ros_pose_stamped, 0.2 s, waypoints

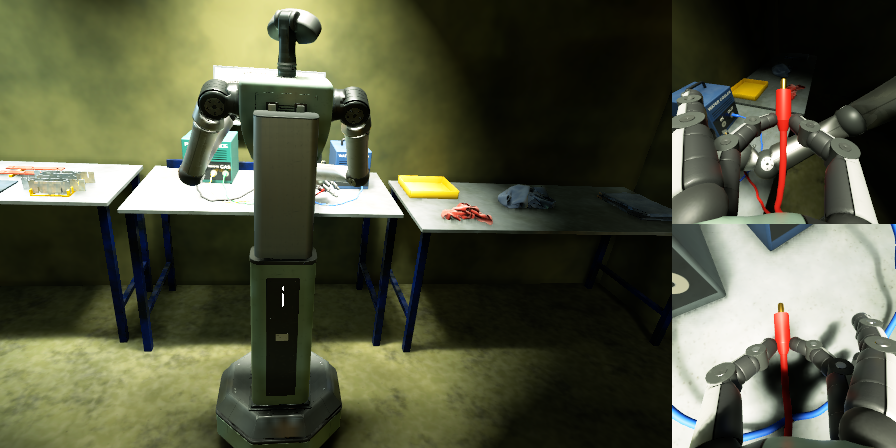R 645 -204 903, 53 -36 -77, -52 -85 4, 11, tips 0 -16 145, 23 78 145, 0 13 146, -23 87 141. L 384 -71 1286, 27 -95 -18, -96 -26 -7, 10, tips 0 14 144, 23 -88 140, 0 -14 146, -23 -86 142. Base. Camera -1479 21 1669, 90 -13 -41, -11 -99 7
right_pose: {position: {x: 0.6450, y: -0.2042, z: 0.9033}, orientation: {x: 0.907, y: -0.250, z: 0.321, w: 0.111}}
right_gripper: {position: 0.0111}
right_thumb: {thumb_x: 0.0000, thumb_y: -0.0161, thumb_z: 0.1445}
right_index: {index_x: 0.0230, index_y: 0.0777, index_z: 0.1453}
right_middle: {middle_x: 0.0000, middle_y: 0.0127, middle_z: 0.1461}
right_ring: {ring_x: -0.0230, ring_y: 0.0868, ring_z: 0.1415}
left_pose: {position: {x: 0.3843, y: -0.0710, z: 1.2856}, orientation: {x: 0.594, y: -0.485, z: 0.526, w: 0.369}}
left_gripper: {position: 0.0100}
left_thumb: {thumb_x: 0.0000, thumb_y: 0.0138, thumb_z: 0.1442}
left_index: {index_x: 0.0230, index_y: -0.0884, index_z: 0.1404}
left_middle: {middle_x: 0.0000, middle_y: -0.0139, middle_z: 0.1461}
left_ring: {ring_x: -0.0230, ring_y: -0.0863, ring_z: 0.1418}
base: {forward: 0.0000, left: 0.0000, turn_left: 0.000}

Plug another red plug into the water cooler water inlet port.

right_pose: {position: {x: 0.6489, y: -0.2379, z: 0.9105}, orientation: {x: 0.921, y: -0.181, z: 0.327, w: 0.114}}
right_gripper: {position: 0.0000}
right_thumb: {thumb_x: 0.0000, thumb_y: -0.0041, thumb_z: 0.1395}
right_index: {index_x: 0.0230, index_y: 0.0768, index_z: 0.1452}
right_middle: {middle_x: 0.0000, middle_y: -0.0043, middle_z: 0.1391}
right_ring: {ring_x: -0.0230, ring_y: 0.0890, ring_z: 0.1400}
left_pose: {position: {x: 0.3955, y: -0.0808, z: 1.2778}, orientation: {x: 0.609, y: -0.476, z: 0.527, w: 0.353}}
left_gripper: {position: 0.0002}
left_thumb: {thumb_x: 0.0000, thumb_y: -0.0106, thumb_z: 0.1319}
left_index: {index_x: 0.0230, index_y: -0.0878, index_z: 0.1411}
left_middle: {middle_x: 0.0000, middle_y: 0.0251, middle_z: 0.1211}
left_ring: {ring_x: -0.0230, ring_y: -0.0883, ring_z: 0.1402}
